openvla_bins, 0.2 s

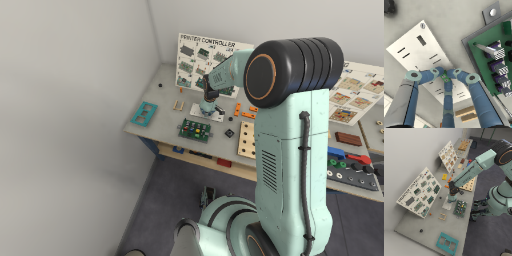R 87 -79 764, 0 45 89, -97 21 -11, 13, tips 0 -18 146, 5 3 145, -17 11 146. Base. Camera 669, 0 -45 -89

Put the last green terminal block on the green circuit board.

128 128 128 128 128 128 0 128 128 128 128 128 128 128 128 128 128 128 128
